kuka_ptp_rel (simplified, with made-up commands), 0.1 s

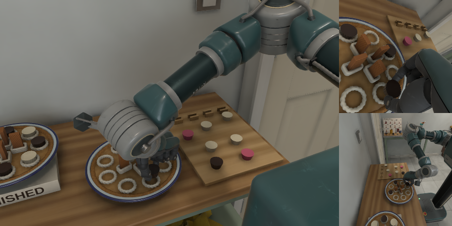R joints 104 0 -110 107 -102 101 -30, 437 79 70, 3 -3 -100, 71 -70 4, 15, tips 15 26 124, 15 65 125, 6 45 63, -10 42 56, -22 42 51. Torso joints 668. Base. Camera 0 232 528, 76 -33 -56, -40 -92 0

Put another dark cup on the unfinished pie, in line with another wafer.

PTP_REL {A1 -0.05, A2 -0.12, A3 -0.01, A4 -0.12, A5 -0.01, A6 -0.01, A7 0.01}
GRIP(0.6)
